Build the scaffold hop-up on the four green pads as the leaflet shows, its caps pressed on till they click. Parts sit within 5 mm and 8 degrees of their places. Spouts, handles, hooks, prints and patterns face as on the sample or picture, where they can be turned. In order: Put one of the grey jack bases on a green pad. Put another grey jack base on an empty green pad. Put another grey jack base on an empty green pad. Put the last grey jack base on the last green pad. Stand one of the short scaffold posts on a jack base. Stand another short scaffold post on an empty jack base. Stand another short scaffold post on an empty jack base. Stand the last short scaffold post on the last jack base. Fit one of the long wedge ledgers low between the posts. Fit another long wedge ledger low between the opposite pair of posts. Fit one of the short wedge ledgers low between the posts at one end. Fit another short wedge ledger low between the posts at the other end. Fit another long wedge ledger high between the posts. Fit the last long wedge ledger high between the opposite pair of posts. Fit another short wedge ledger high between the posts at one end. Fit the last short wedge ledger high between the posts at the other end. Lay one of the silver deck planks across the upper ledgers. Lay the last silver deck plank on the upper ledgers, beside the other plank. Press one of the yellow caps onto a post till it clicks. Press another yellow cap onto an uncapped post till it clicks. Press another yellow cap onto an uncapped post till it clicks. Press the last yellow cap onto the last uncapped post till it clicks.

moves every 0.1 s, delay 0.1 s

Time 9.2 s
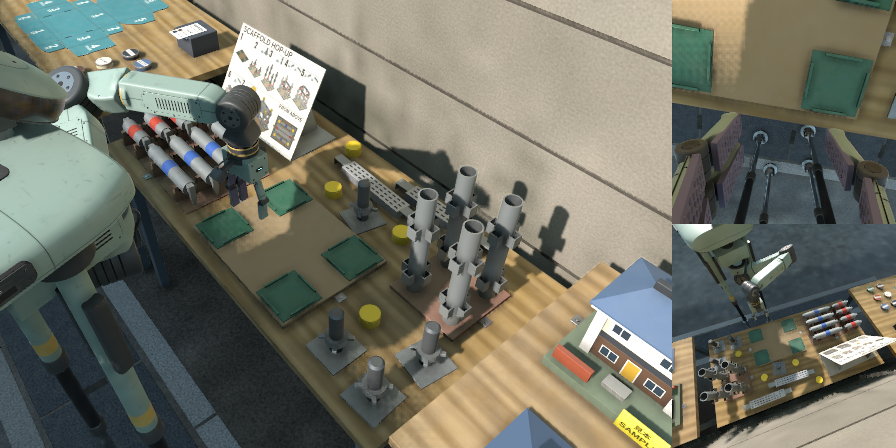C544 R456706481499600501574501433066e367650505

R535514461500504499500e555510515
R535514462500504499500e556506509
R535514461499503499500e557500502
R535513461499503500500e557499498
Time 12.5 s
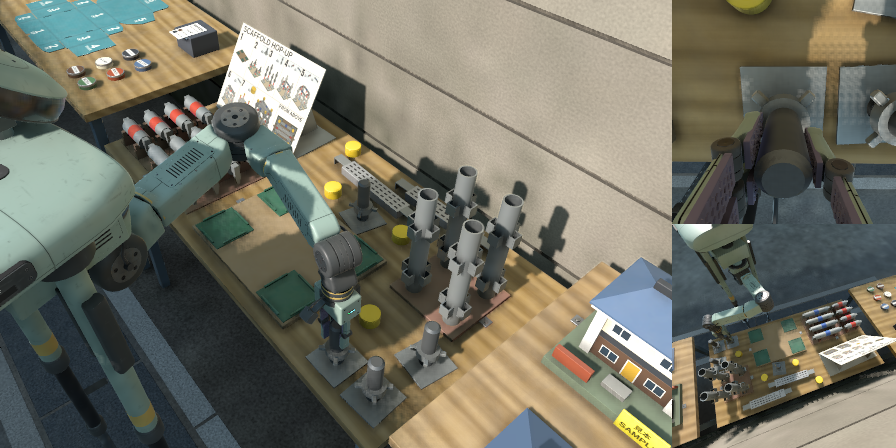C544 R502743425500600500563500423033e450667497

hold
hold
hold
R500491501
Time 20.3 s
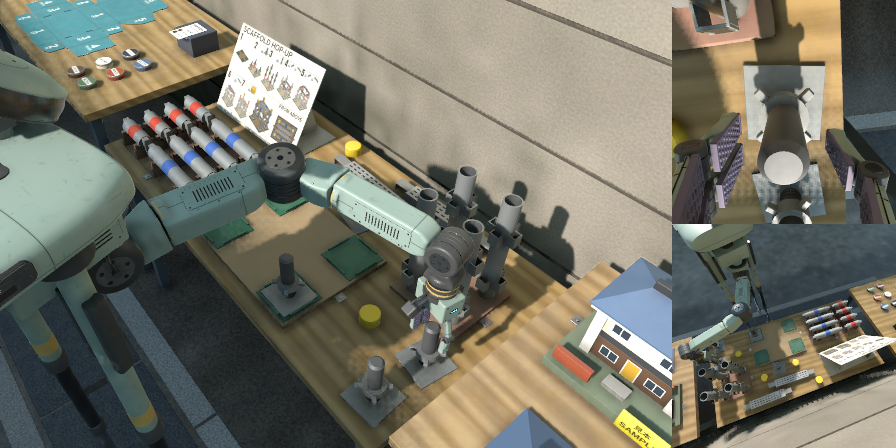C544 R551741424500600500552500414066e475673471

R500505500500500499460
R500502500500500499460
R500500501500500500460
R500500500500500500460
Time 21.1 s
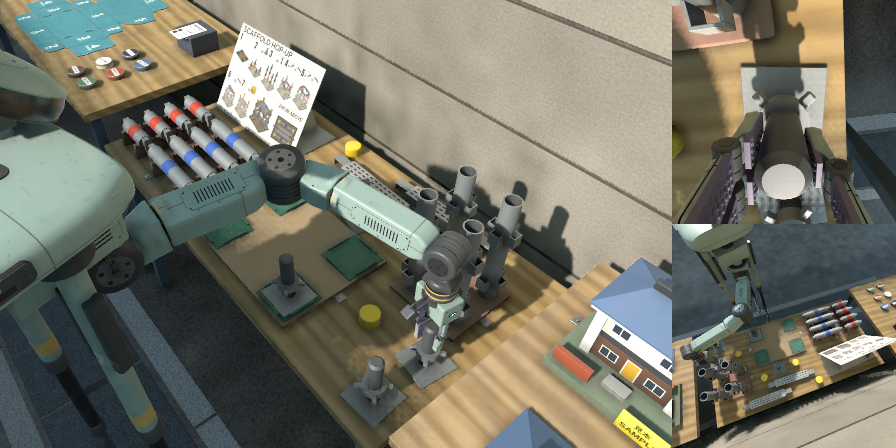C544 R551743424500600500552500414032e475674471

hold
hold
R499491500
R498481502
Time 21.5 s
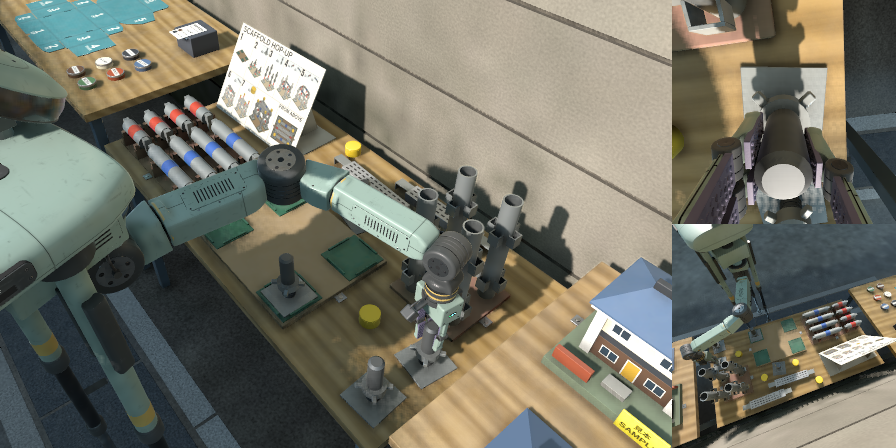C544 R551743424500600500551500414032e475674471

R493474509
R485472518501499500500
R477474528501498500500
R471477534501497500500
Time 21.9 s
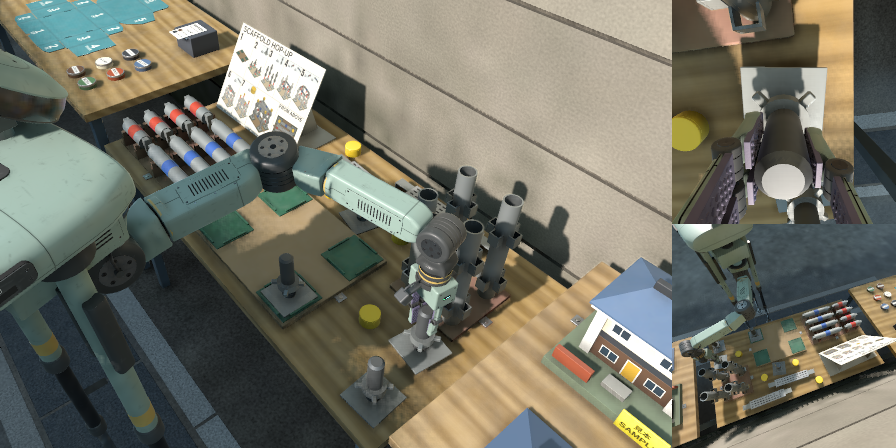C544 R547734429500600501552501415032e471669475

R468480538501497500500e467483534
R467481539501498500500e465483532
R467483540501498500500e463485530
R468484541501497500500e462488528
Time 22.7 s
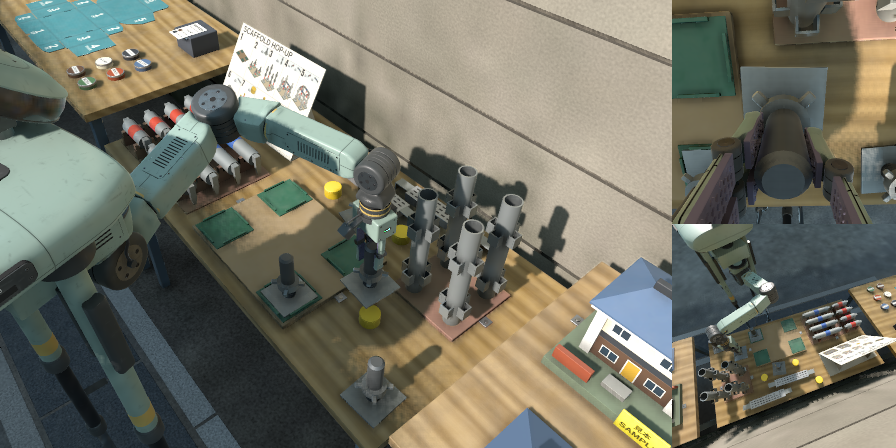C544 R520723464501600505558503419032e440659501

R483506549501497500500e470504515
R487510549502498500500e475506512
R492513546502498500500e481507509
R496514542501498500500e486508507
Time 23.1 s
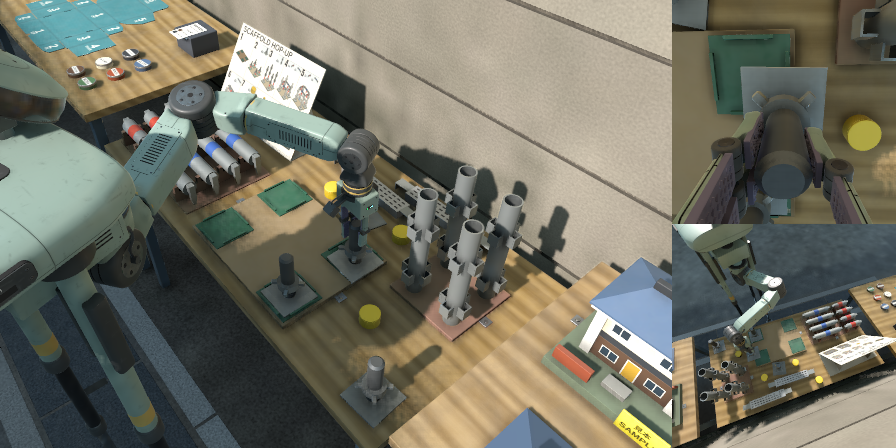C544 R513727485501600506561504421032e427660508

R498514533
R500512522501499500500
R501505511
hold
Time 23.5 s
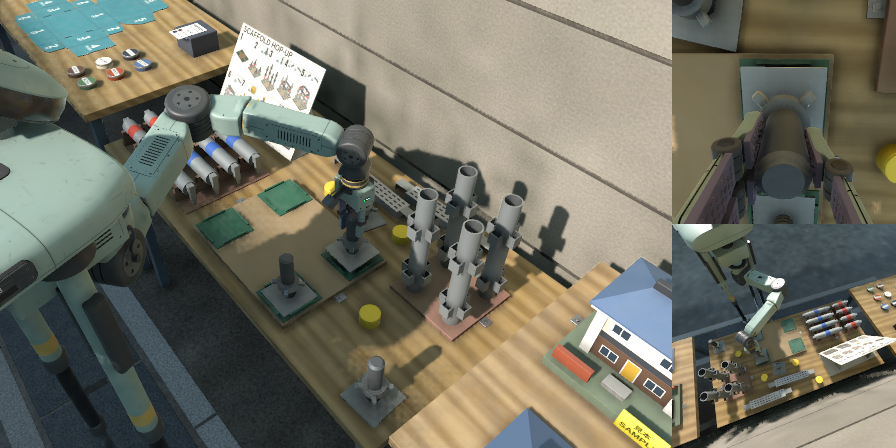C544 R512734498501600507563505423032e423664510

hold
hold
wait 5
R499500499
R499503499
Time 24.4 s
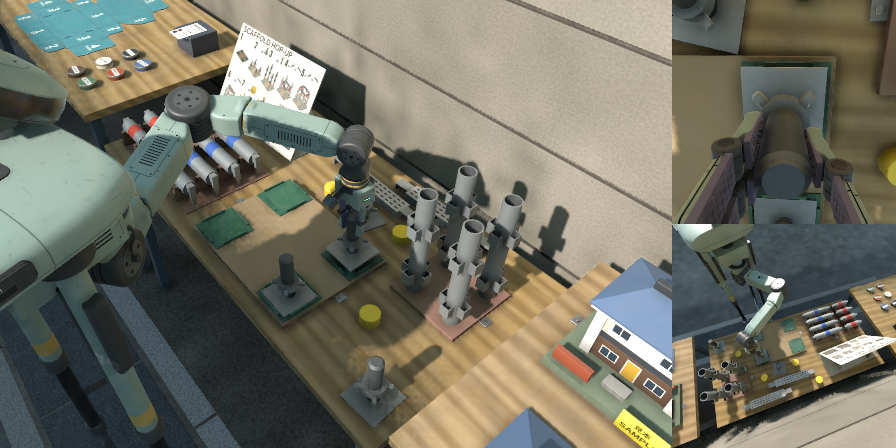C544 R512734498501600508563505423032e423665510

R500504499
R500503499
R500501498
R499500497
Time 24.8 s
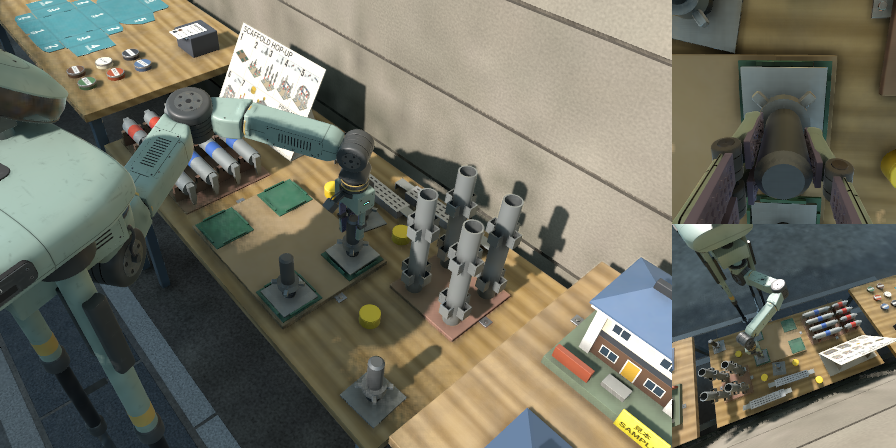C544 R512737497501600507563505423032e423666511

R500500498498500500500
R500501502496500500500
R500502504495500500500
R500502505495500500500
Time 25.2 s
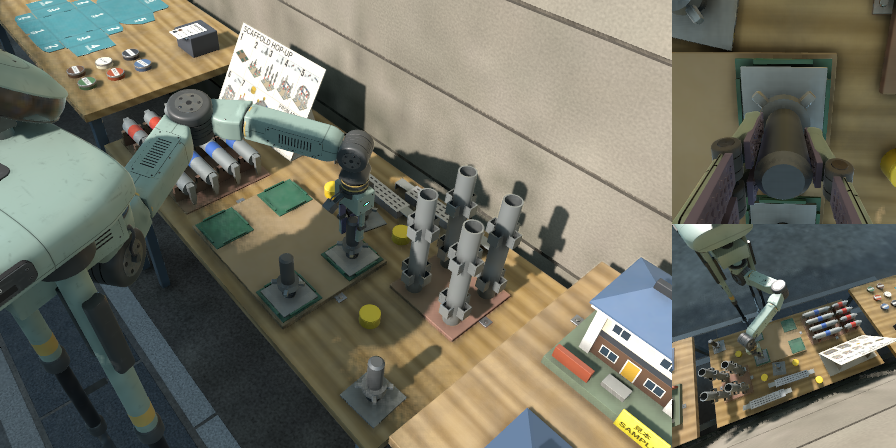C544 R512738498501600504563503422032e423667511

R500501503
hold
R500499500
hold
R500501500500500500528
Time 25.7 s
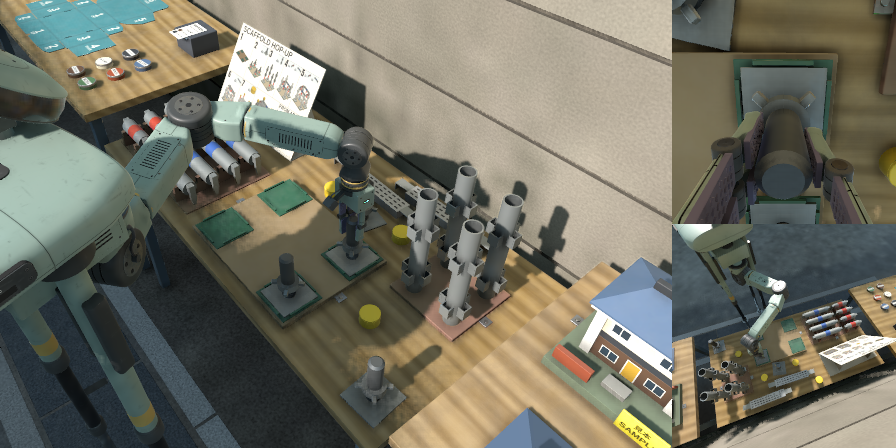C544 R512739499501600501563500422032e423669511

hold
R500500501
hold
hold
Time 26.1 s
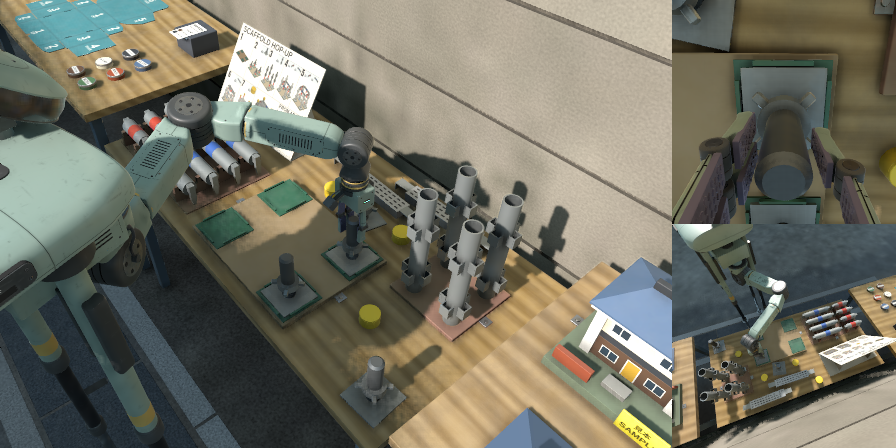C544 R512739499501600500563500422048e423669511

hold
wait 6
R500501500
hold
hold
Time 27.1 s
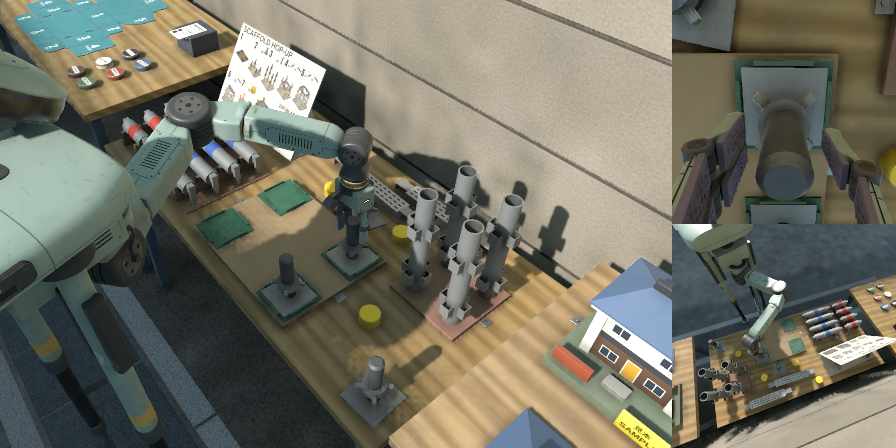C544 R512739499501600500563500422060e423669511

hold
R500489500
R500478500
R500467499
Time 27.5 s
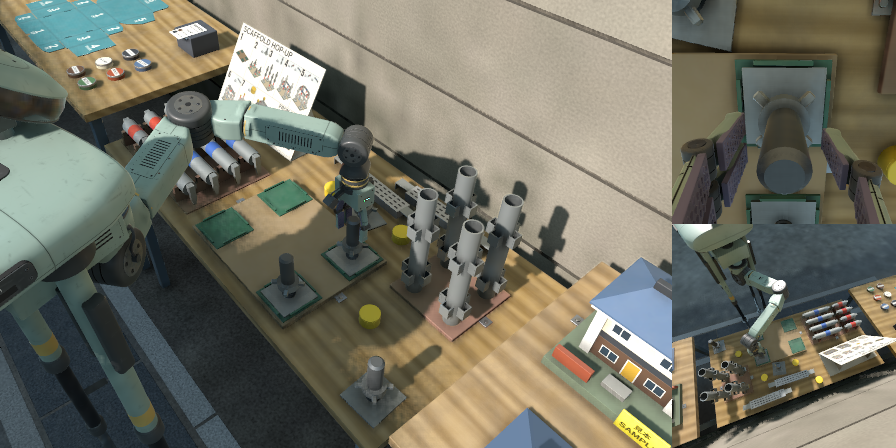C544 R512736499501600500563500422060e422669511

R500463496
R501465489
R501471480500500500506
R502478467
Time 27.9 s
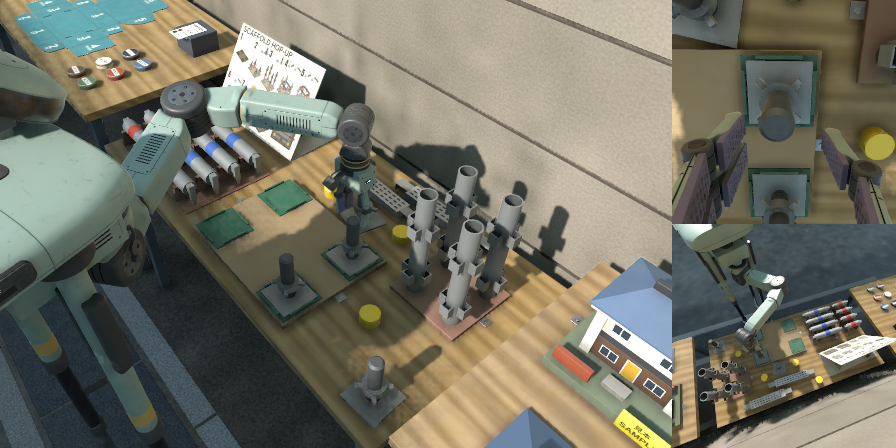C544 R512721496501600501563500422060e422661510

R503483457500499501500
R503488452
R504492450499499500500
R504496449499499500500
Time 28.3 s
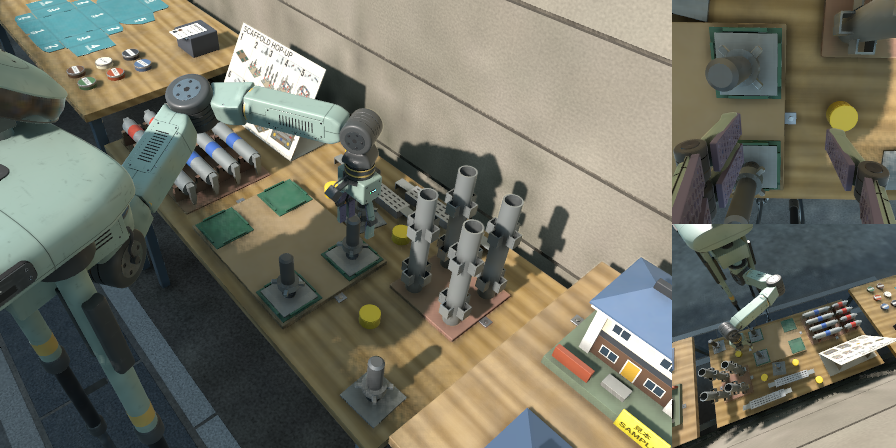C544 R514715477500600501564500423066e427656507

R504498447
R504500449500499500500
R504502449
R505504448499499500500e529508486
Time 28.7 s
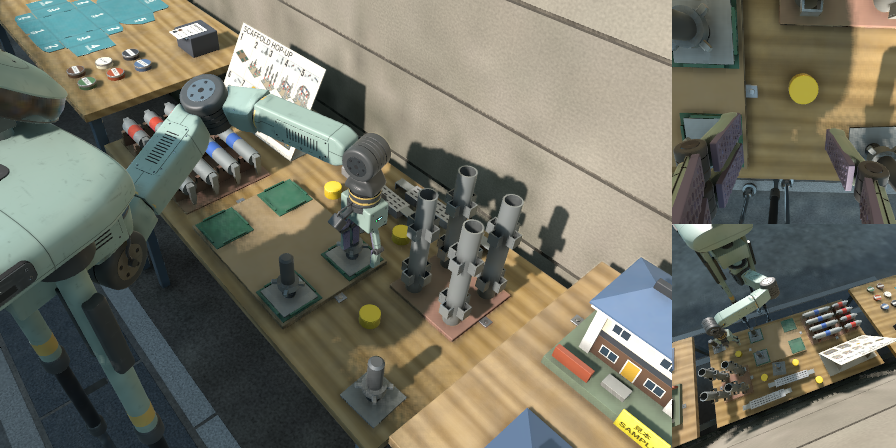C544 R515714455501600501565500424066e436653502

R505505450e530512485
R505506449499499500500e530506481
R505505449500499500500e529501478
R505506448500499500500
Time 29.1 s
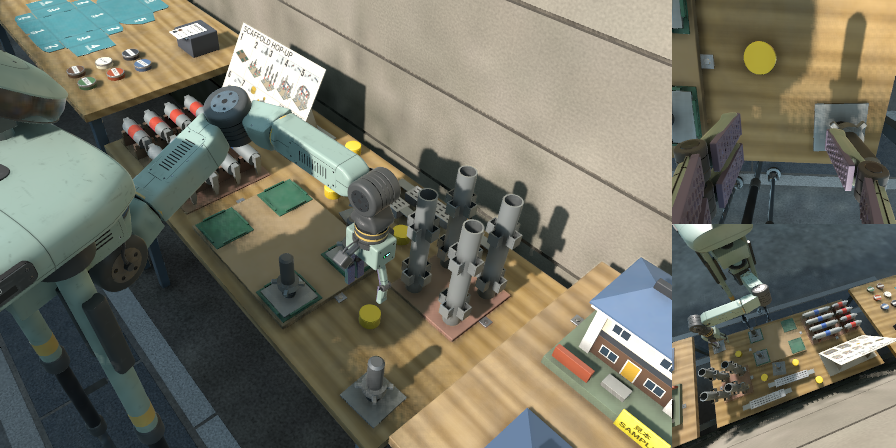C544 R518716432500600500566500425066e449656494

R505509449
R505511452499499500500
R505512456
R504512465
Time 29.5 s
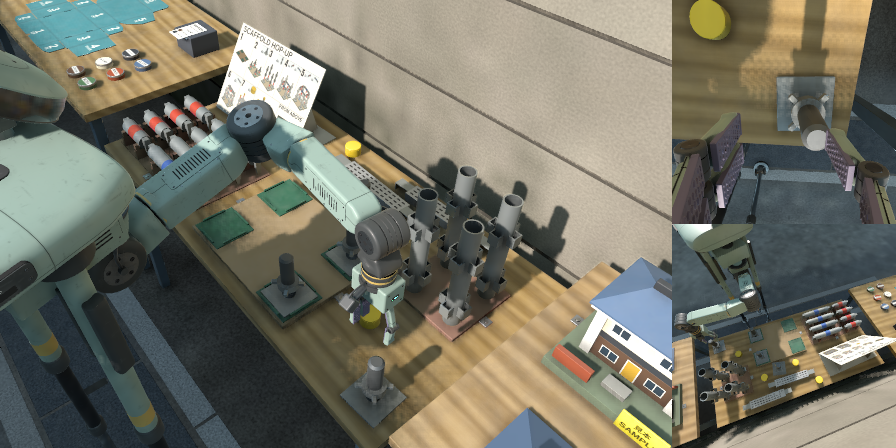C544 R520720411500600500567500426066e462656483

R503509477
R501505489
hold
R500500500
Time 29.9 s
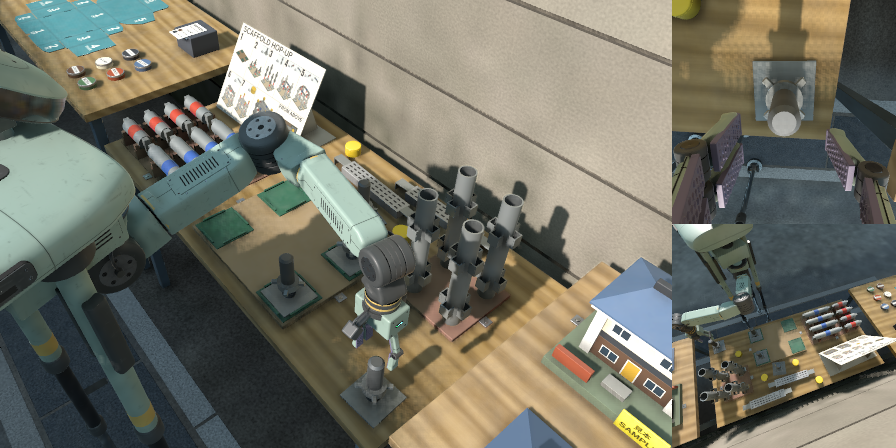C544 R521723402500600500567500426066e468658475

hold
R500502500500499500500
R500511500
R501523500
R501532500
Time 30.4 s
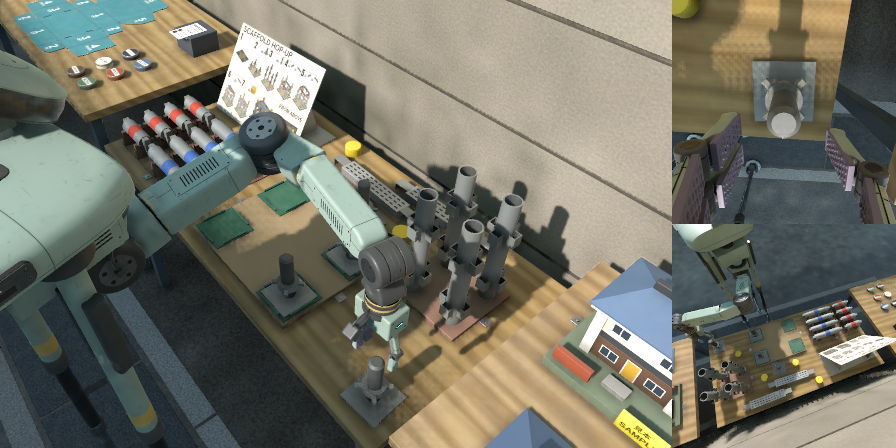C544 R521725402500600500568500426066e468659476

R500536500
R499531500
R500523500500500500460
R500513500500500499460
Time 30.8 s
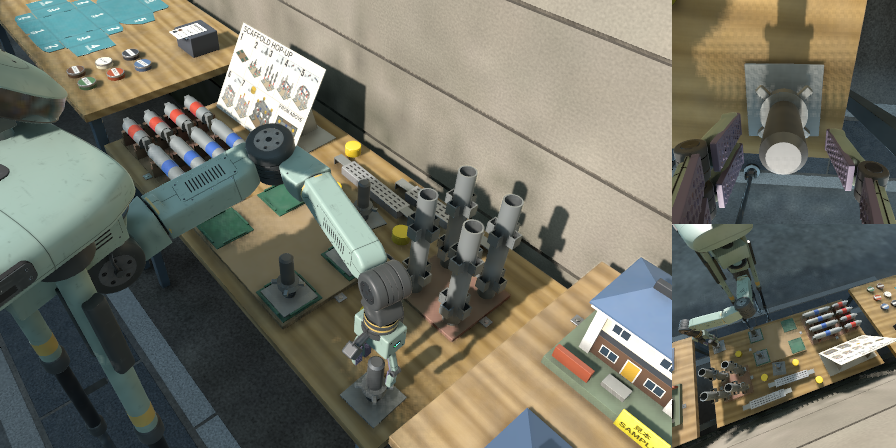C544 R521739402500600500568500426067e470666476

R500506500500500499460
R500502500500500500460
R500501500500500500460
R500500500500500500460
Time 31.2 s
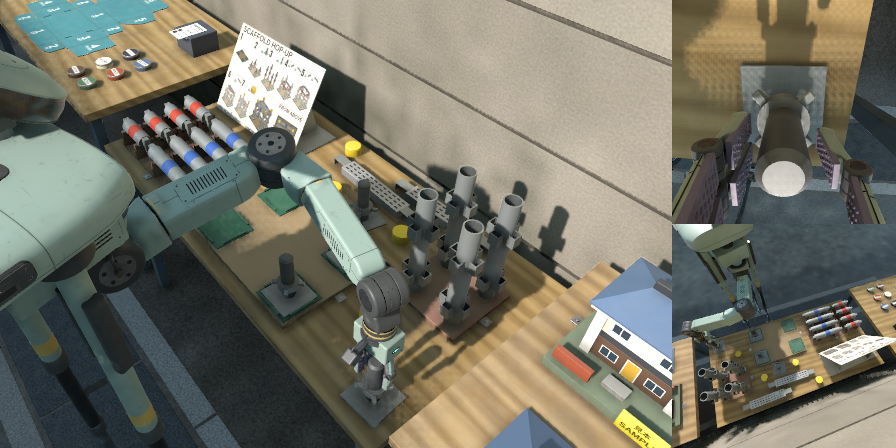C544 R521743402500600500568500426047e470668476

R500500500500500500462
hold
hold
hold
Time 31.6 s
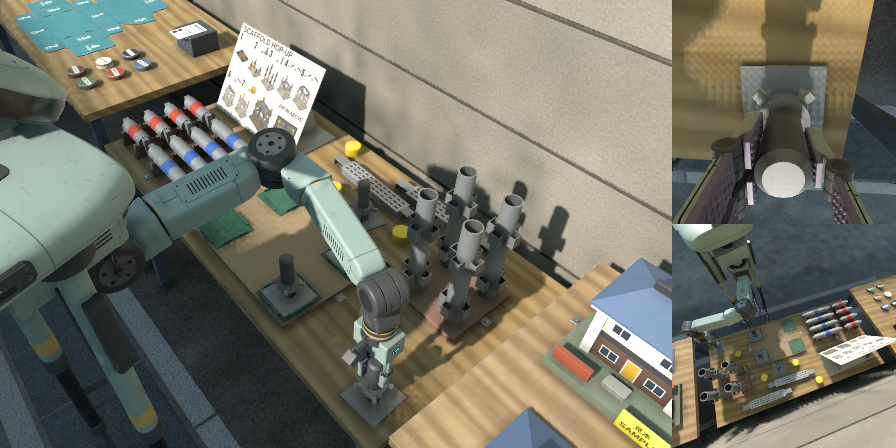C544 R521743402500600500568500426033e470668476

hold
hold
R500490501500499500500
R498479503500498500500
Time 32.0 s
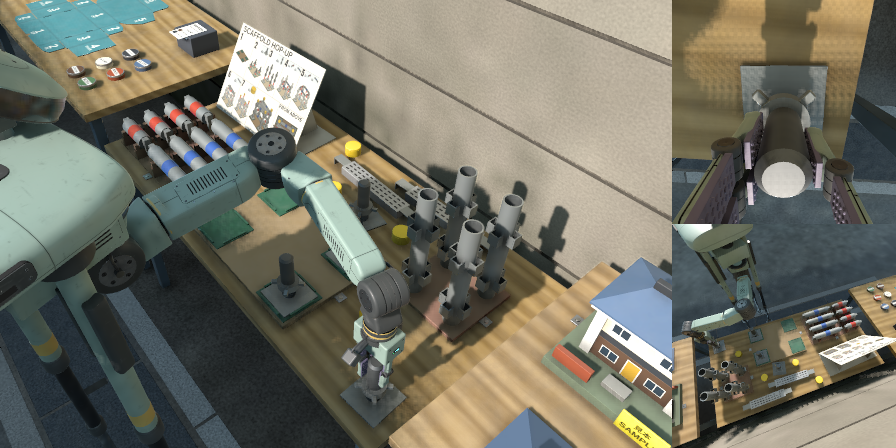C544 R521743402500600500568500426032e470668476

R494469511500495499500
R488463521500492499500
R483463531500489500500
R480464535500487500500
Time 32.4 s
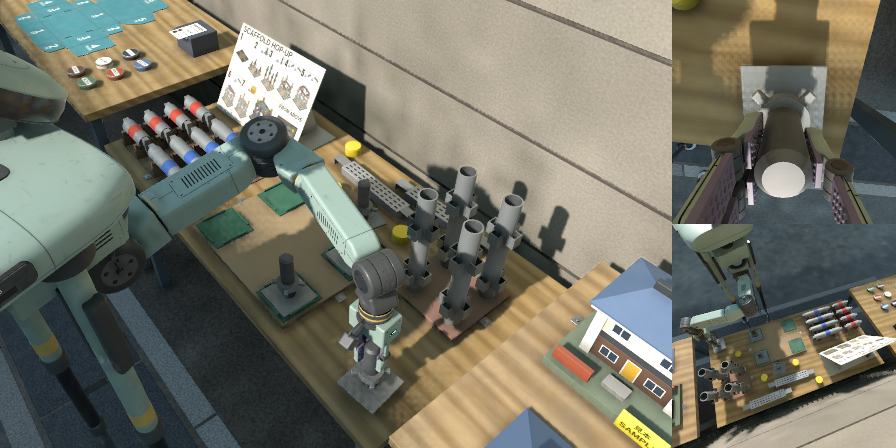C544 R518733407501600500573499432032e466662480

R478465539500487499500
R477467539500487499500e463489528
R476468540501487500500e464498528
R476468541501486500500
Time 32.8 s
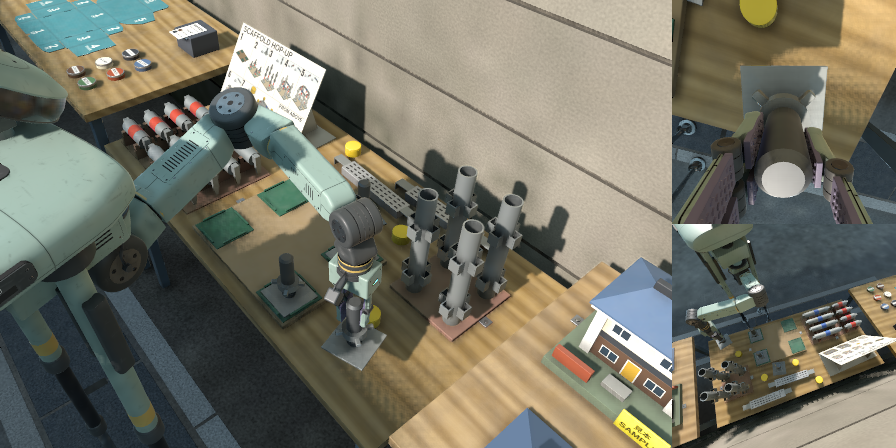C544 R509719423502600500585498447032e450654493

R477469540500487500500
R476470540500487500500
R475471542501486500500
R474474542501487499500
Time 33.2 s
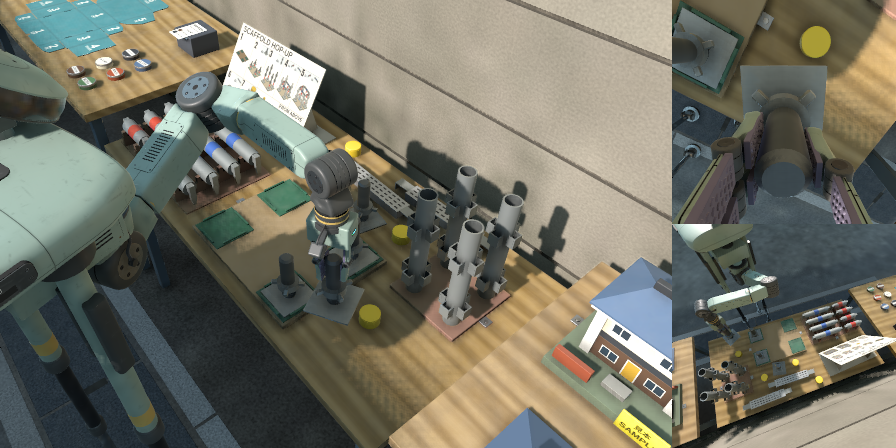C544 R499706440502600501594498465032e432651503

R473476543500487499500
R471480543500487500500
R469485544501487500500
R467491543501487500500
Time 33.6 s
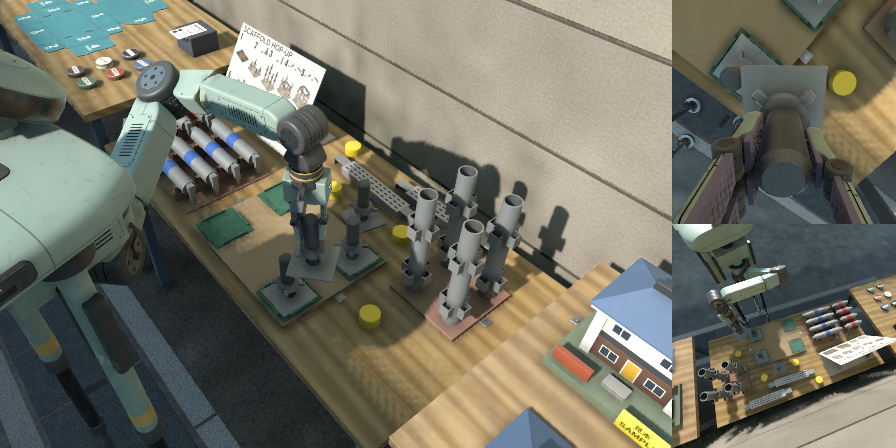C544 R487697459503600501599497484032e411649508

R465497543501486500500
R465502541500486500500
R464507541500487500500e446505496
R464510540501487500500e446504493
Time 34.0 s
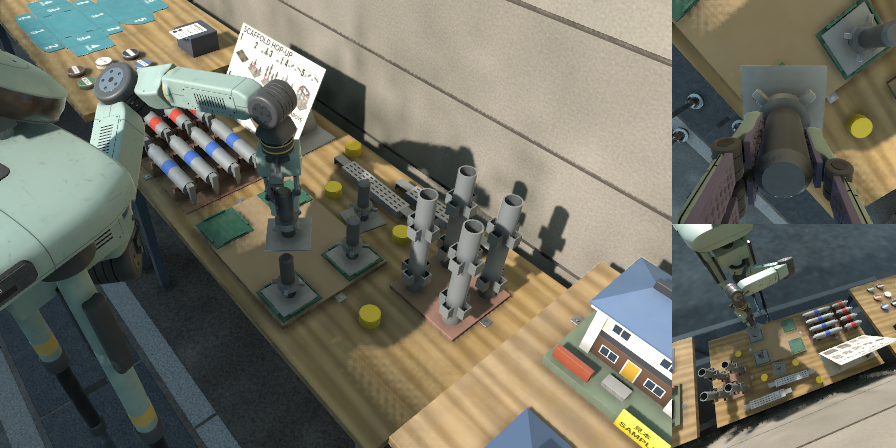C544 R472696477503600503600497504032e389652510

R464512538501487500500e451509492
R464514537501487500500e454514491
R465517535501487500500e458515489
R466520535501487500500e461516488
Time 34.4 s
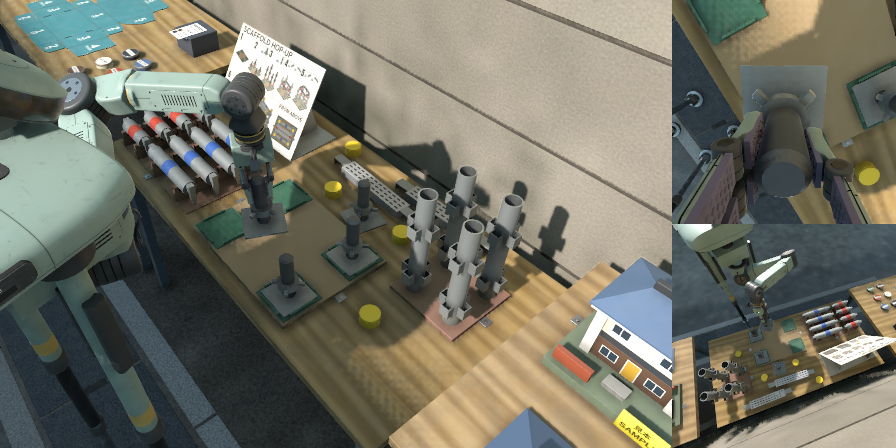C544 R456703494503600504597496523032e367657507

R466523535501487500500e464516487
R468524533500487500500
R468528532500487500500
R470530530501487500500
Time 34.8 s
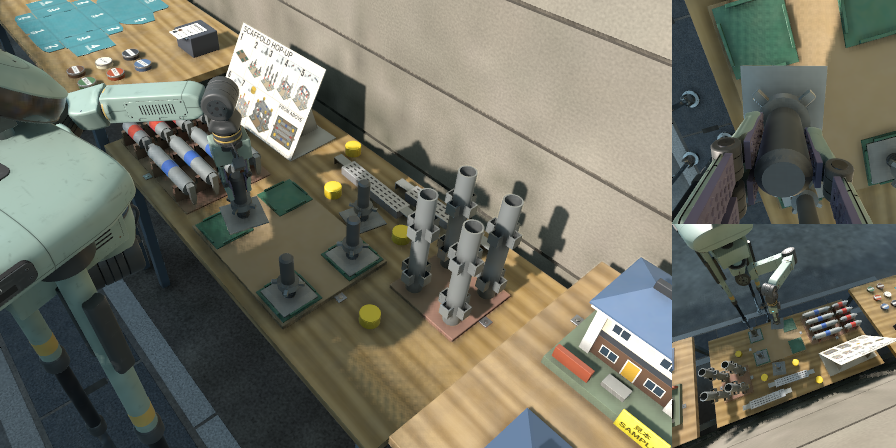C544 R442714509502600505591495542032e351664501

R472532527501487500500
R474532524501488500500
R480527519501490500500
R487518513500493500500
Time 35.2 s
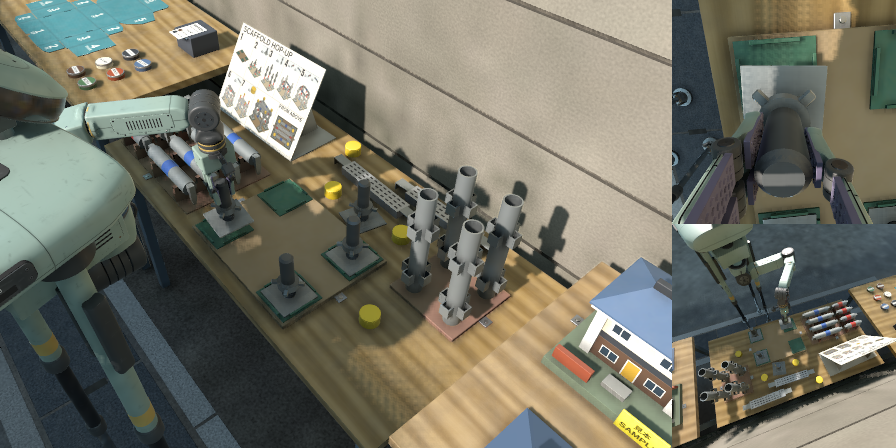C544 R429728521502600507581495558032e340673496

R495507506500497500500
hold
R500497499
hold
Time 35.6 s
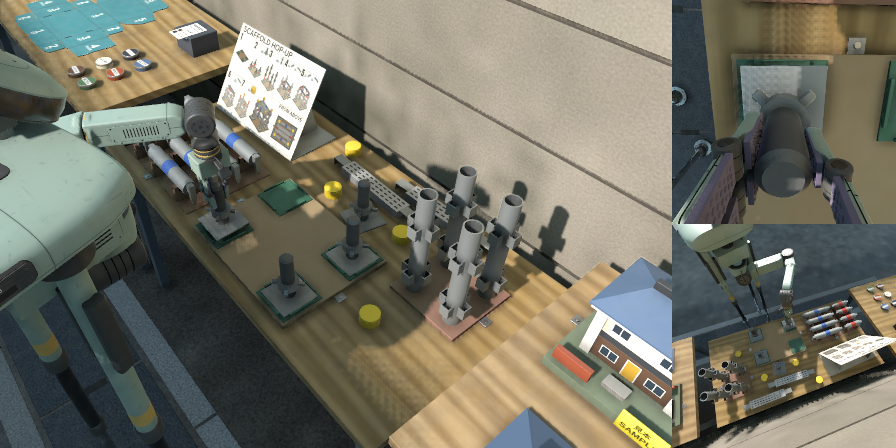C544 R426734525501600507577495563032e338676495

hold
hold
R500500500
R501503500
R501505500
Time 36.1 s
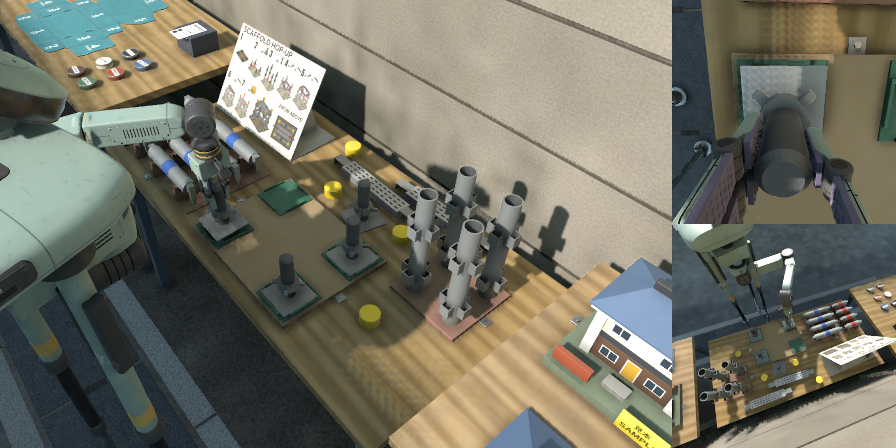C544 R426735524501600507578495563032e338676495

R500503500
R499501498
R499500496
R500501498498500500500
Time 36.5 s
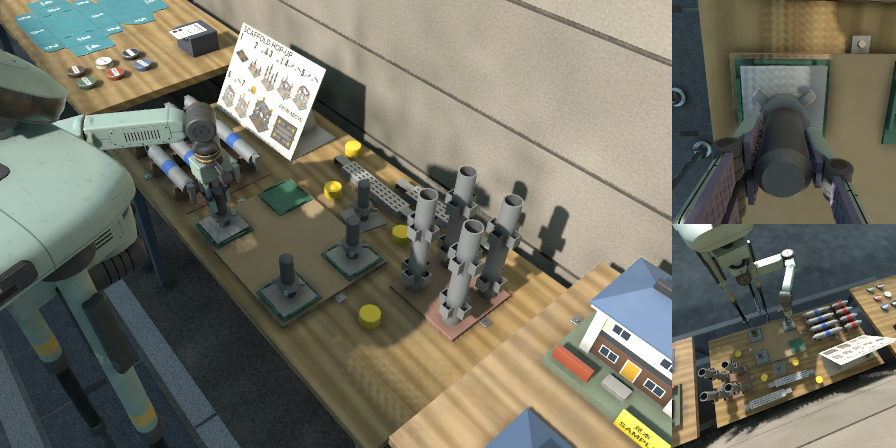C544 R426737524501600507578495563032e338677495

R501501502496500501500
R501503504495500501500
R500503505496500500500
R500502503498500500500
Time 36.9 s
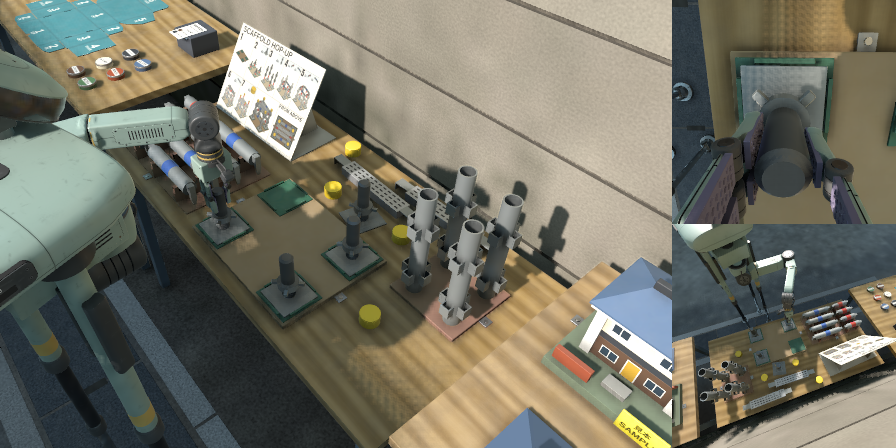C544 R426739525500600501578499563032e340678496

hold
hold
R500502501500500500528
hold
hold
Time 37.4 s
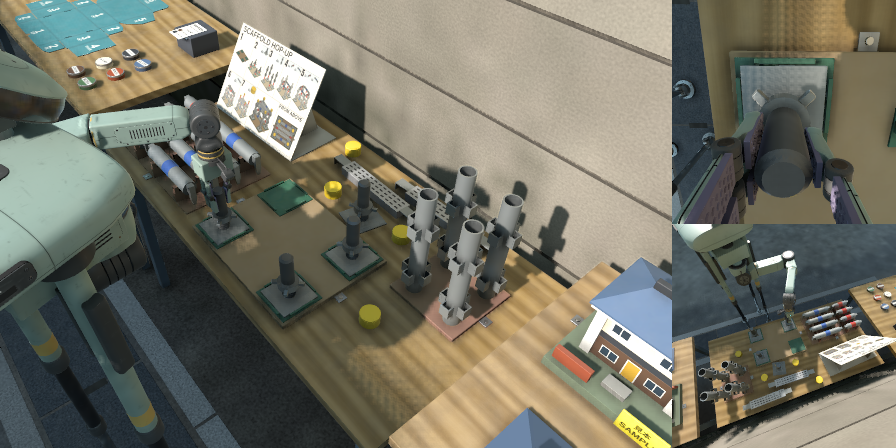C544 R426739526500600500578500563033e340678497

hold
hold
hold
hold
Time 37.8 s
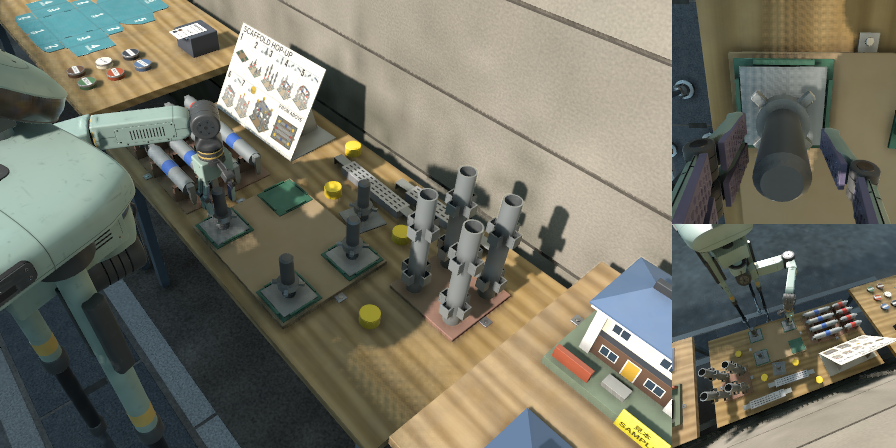C544 R426739526500600500578500563061e340678497

hold
R500488500
R500476500
R501466500
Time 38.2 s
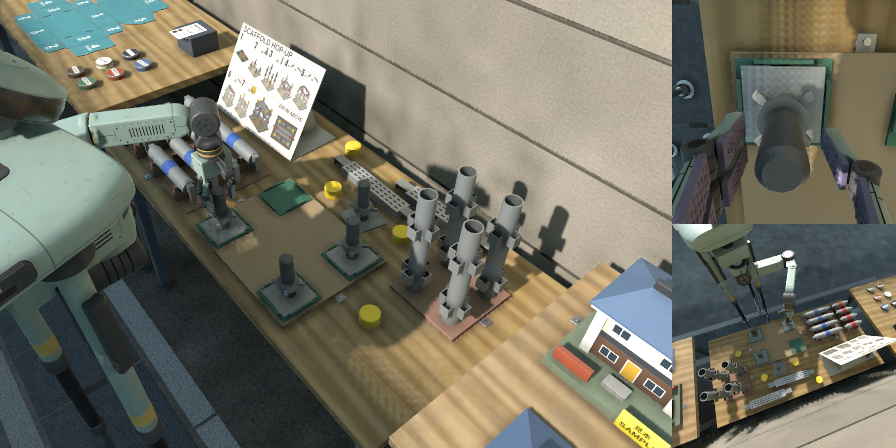C544 R426736526500600500578500563060e340677496

R505462500500501500500
R516464502500502500500
R528469504500503500506
R541477505500503500500
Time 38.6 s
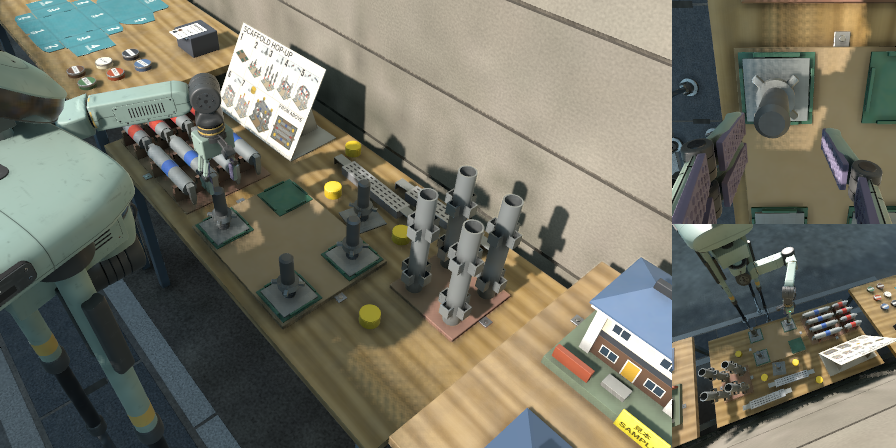C544 R431721526500600500579500561060e343670498

R549484506500503500500
R553490507500504500500
R555495508500504500500
R555499508500503500500
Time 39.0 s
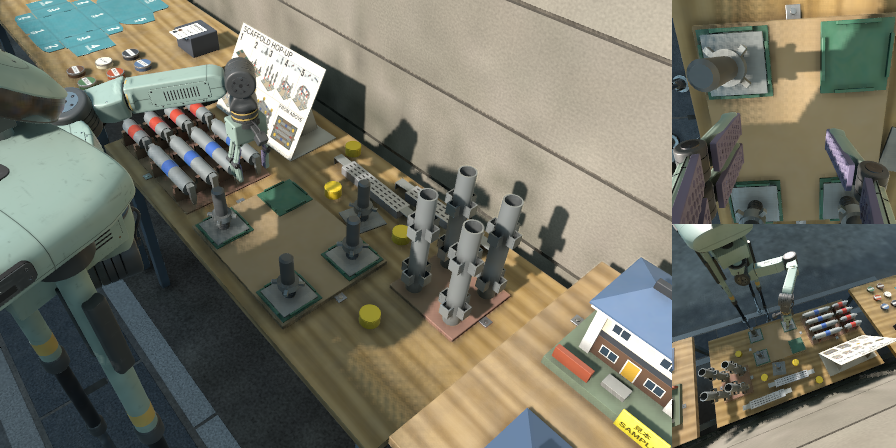C544 R452714529500600500582500557066e362664507

R556502508501503499500
R556504508501504499500
R554505507501504499500
R555506507501504499500
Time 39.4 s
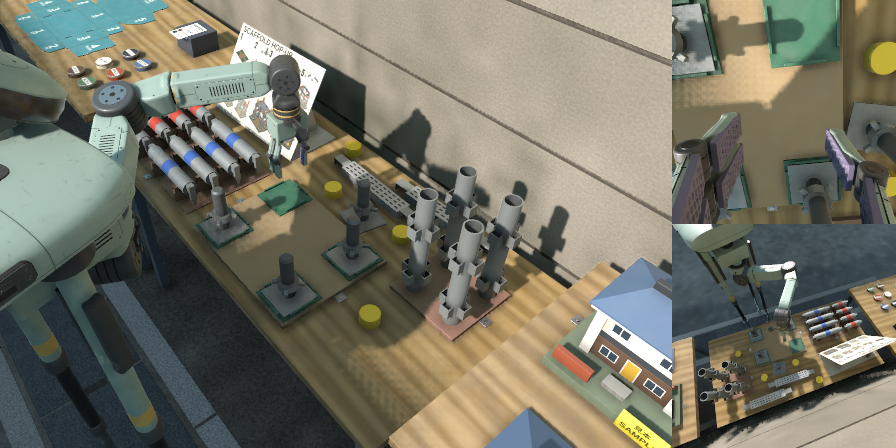C544 R475715532500600500585501553066e385664513

R556507508501503500500
R555508508500503500500
R554508508501504499500
R551511508501504499500
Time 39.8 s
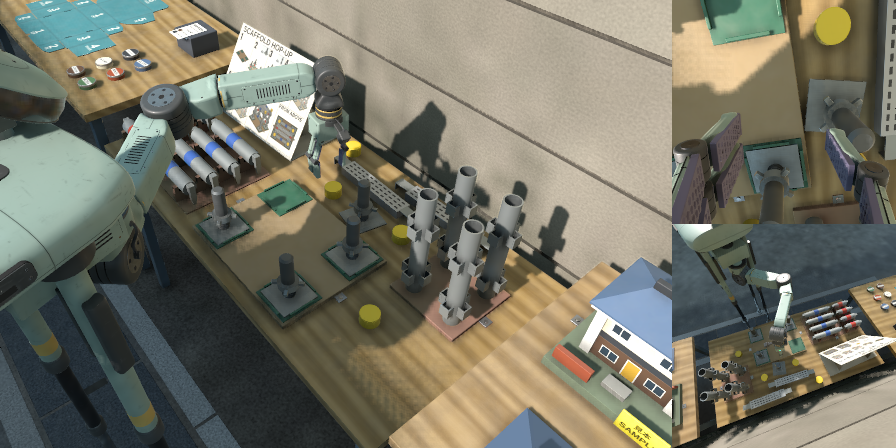C544 R500718536499600499588501548066e410666514

R548513508501503499500
R538513506
R527511505
R513506503
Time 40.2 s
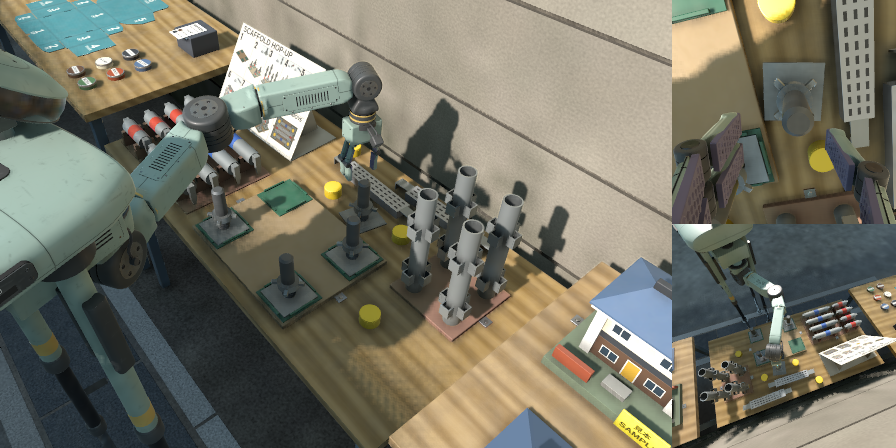C544 R518722538500600499589501545066e432669508

R503503502
hold
hold
hold
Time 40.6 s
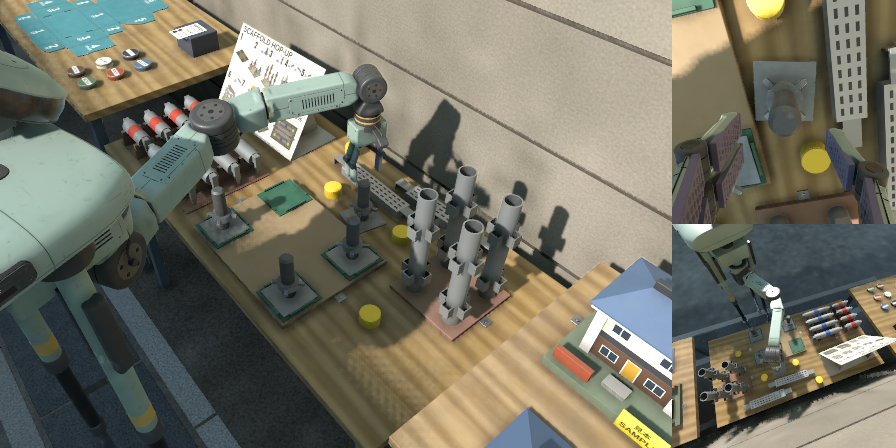C544 R520723539500600500589500545066e436670506

hold
R500511500
R501524500
R501534500
R500536499
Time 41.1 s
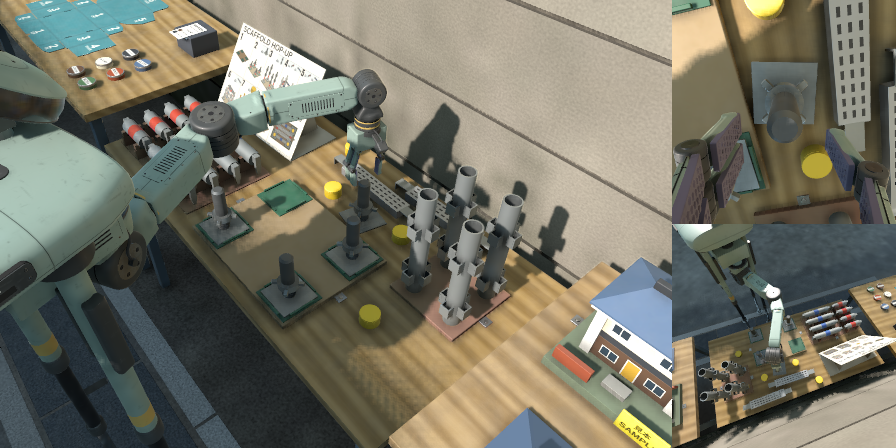C544 R520728539500600500589500545066e436673507

R500531500
R500524500500500500460
R500513499500500500460
R500506499500500500460
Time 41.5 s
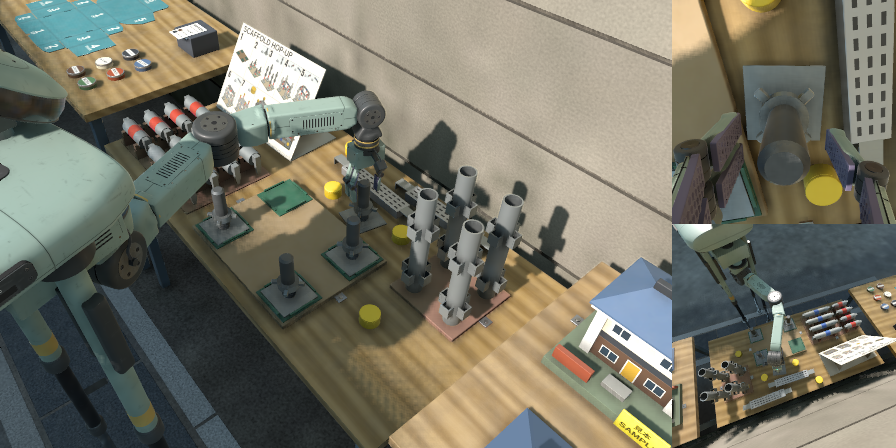C544 R520742539500600500589500545066e435679508

R500502500500500500460
R500500500500500500460
R500500500500500500460
R500499500500500500463
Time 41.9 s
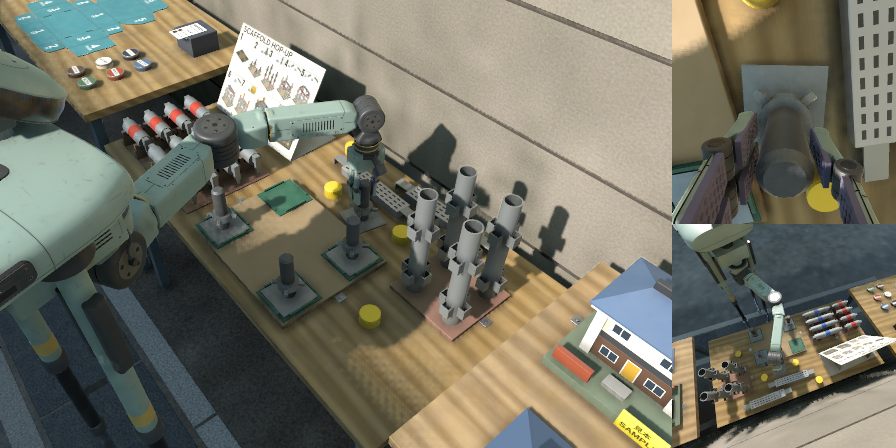C544 R520743539500600500589500545037e435680508

R500500500
hold
hold
hold
